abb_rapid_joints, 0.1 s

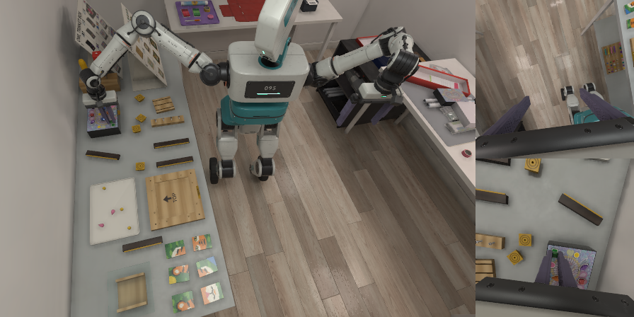R joints 41 130 -87 86 -52 59 -64, 72 -715 91, 0 0 -100, 16 -99 0, 15. L joints -18 140 49 88 139 -106 35, 379 276 425, 0 0 -100, 0 -100 0, 128. Torso joints 308. Base. Camera 925 -304 1121, -50 15 -85, 11 99 10
T_ROB_R: MoveAbsJ [41.1,130.1,-87.3,85.7,-52.4,59.3,-63.6], vmax, fine, tool0;
T_ROB_R: g_MoveTo 14.6;
T_ROB_L: MoveAbsJ [-17.9,140.4,48.6,87.6,138.8,-106.4,34.9], vmax, fine, tool0;
T_ROB_L: g_MoveTo 128.0;
Set_torso [307.8];
Set_base [0.0,0.0,0.0];

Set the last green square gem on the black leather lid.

T_ROB_R: MoveAbsJ [41.5,128.8,-89.0,85.7,-52.6,57.5,-63.5], vmax, fine, tool0;
T_ROB_R: g_MoveTo 12.6;
Set_base [-0.1,-0.1,0.0];
